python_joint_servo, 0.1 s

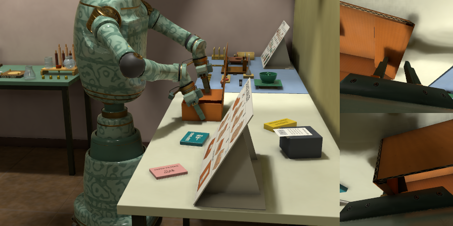R joints 65 46 -91 113 55 -80 96, 474 -177 22, 45 5 -89, -12 99 0, 9. L joints 63 21 -75 107 87 -122 126, 449 61 80, 24 4 -97, -13 99 1, 44. Torso joints 318. Base. Camera 855 -2000 610, -26 92 -29, 96 27 -2
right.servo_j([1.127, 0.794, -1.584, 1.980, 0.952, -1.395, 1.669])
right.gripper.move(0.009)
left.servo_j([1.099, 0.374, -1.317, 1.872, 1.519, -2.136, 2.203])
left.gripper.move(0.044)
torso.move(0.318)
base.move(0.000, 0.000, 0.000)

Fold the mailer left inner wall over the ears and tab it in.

right.servo_j([1.119, 0.795, -1.584, 1.983, 0.922, -1.387, 1.676])
right.gripper.move(0.000)
left.servo_j([1.048, 0.353, -1.386, 1.882, 1.316, -2.124, 2.237])
left.gripper.move(0.036)
